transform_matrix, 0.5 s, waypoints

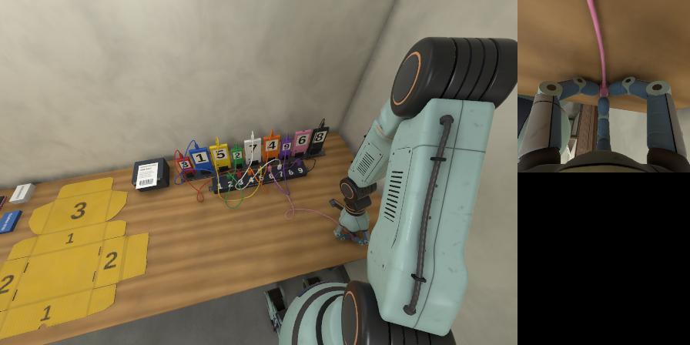R 178 -193 784, -35 -13 -93, -12 -98 18, 17, tips 0 -16 132, 14 8 132, -15 8 133. Base. Camera 43 192 1509, 56 -14 -82, -24 -97 0
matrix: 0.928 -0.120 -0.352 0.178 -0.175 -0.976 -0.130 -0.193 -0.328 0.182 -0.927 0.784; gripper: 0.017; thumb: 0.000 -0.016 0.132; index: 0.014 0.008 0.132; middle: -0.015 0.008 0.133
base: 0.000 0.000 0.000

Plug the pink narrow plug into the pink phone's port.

matrix: 0.929 -0.120 -0.350 0.179 -0.175 -0.976 -0.131 -0.194 -0.325 0.183 -0.928 0.782; gripper: 0.000; thumb: 0.000 -0.011 0.131; index: 0.008 0.004 0.129; middle: -0.008 0.005 0.129
